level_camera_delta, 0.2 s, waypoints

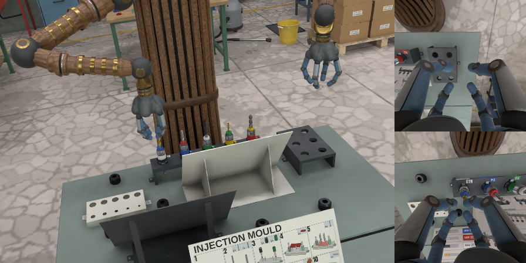R -259 828 1340, 0 100 0, 81 -1 -58, 26, tips 0 -23 178, 23 0 178, 0 23 178, -22 0 178. L 453 756 1535, 0 100 0, 53 0 85, 58, tips 0 39 179, 39 0 179, 0 -38 179, -39 0 178. Base. Camera 1884, -5 53 85, 100 10 0

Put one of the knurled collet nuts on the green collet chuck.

R476463483500496500517t500489501i511500501m500511501r488500501 L500500500500500500499t500500499i500500500m500500500r501500500 B500500500
